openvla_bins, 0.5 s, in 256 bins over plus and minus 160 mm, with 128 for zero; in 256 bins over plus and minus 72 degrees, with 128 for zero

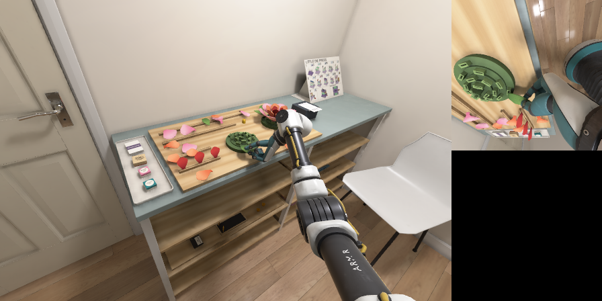R 90 -5 780, -91 -3 41, 16 89 44, 0, tips 15 43 124, 17 56 124, 6 45 63, -11 43 56, -22 42 51. Base. Head -24 30. Camera 515, 4 -81 -59

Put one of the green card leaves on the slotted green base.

128 129 129 128 128 128 0 128 128 128 128 128 128 128 128 128 128 128 128 128 128 128 128 128 128 128 128
